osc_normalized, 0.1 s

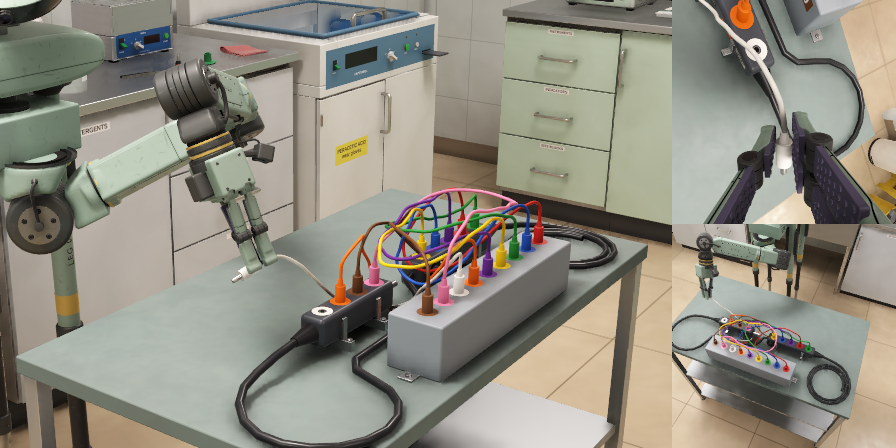R 753 -64 1018, 41 7 -91, 85 -38 36, 14. Base. Camera 1684 -1161 1576, -55 76 -33, 81 59 1

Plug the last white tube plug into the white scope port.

[0.010, 0.035, 0.045, 0.046, -0.073, -0.065, 0.99, 0.000, 0.000, 0.000]
